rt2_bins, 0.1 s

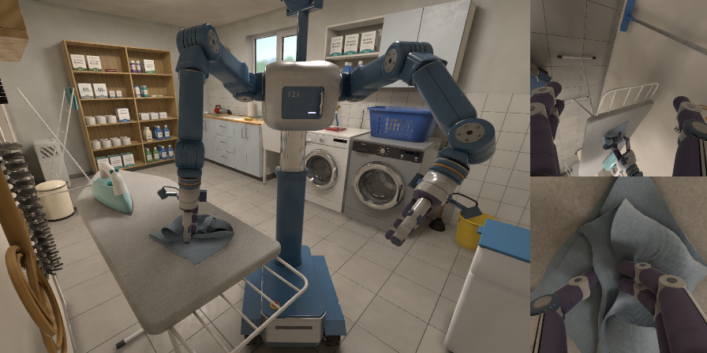R 538 -363 901, -2 -12 -99, -99 -16 4, 24, tips 0 -34 147, 12 8 147, -12 7 146. L 729 128 1012, 20 -57 -79, 75 -43 50, 126, tips 0 75 145, 12 -74 147, -12 -74 147. Camera 1152 -136 1296, -94 -1 -34, -1 100 0

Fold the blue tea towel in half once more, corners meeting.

0 128 128 128 128 128 128 240 128 132 128 128 128 128 128 128 128 128 128 128 128 128 128 0 128 128 128 128 128 128 128 128 128
